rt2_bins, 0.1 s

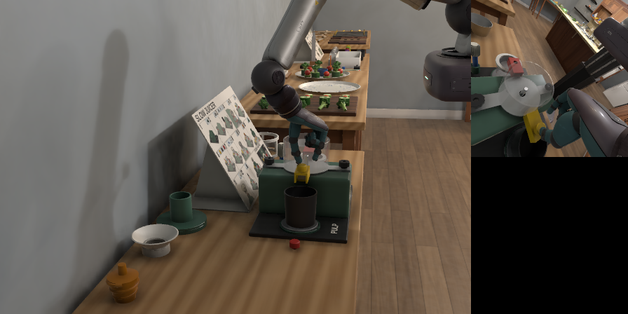R 427 141 180, 0 2 -100, -78 -63 -1, 17, tips 15 25 124, 15 70 125, 6 44 67, -10 40 58, -22 40 53. Base. Camera 275 1449 603, 23 -92 -30, -97 -24 -3

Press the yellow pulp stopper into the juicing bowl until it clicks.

0 128 128 124 128 128 128 207 128 128 128 128 128 128 128 128 129 128 128 128 128 128 128 128 128 128
